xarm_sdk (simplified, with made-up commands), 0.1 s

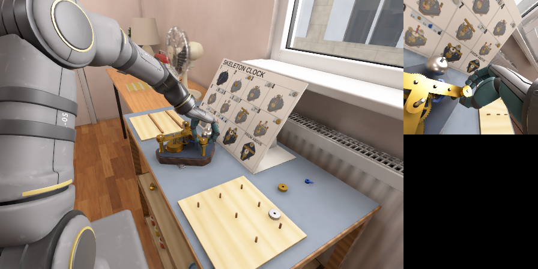R 431 293 90, 0 -1 -100, 87 -49 0, 28, tips 12 19 104, 20 59 105, 5 60 106. Base. Camera 158 -196 428, 41 76 -50, 88 -47 1
arm.set_servo_cartesian([431.0, 293.2, 90.4, 179.9, 0.4, 61.0])
arm.set_gripper_position(297)
arm.move_thumb(11.9, 18.7, 104.4)
arm.move_index(20.5, 59.2, 105.4)
arm.move_middle(5.3, 59.6, 105.7)
base.move(0.0, 0.0, 0.0)

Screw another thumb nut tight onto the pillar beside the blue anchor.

arm.set_servo_cartesian([430.0, 293.6, 89.9, 180.2, 0.1, 89.0])
arm.set_gripper_position(301)
arm.move_thumb(12.2, 18.5, 104.4)
arm.move_index(21.0, 59.0, 105.4)
arm.move_middle(5.2, 59.1, 105.6)
base.move(-0.1, 0.0, 0.0)
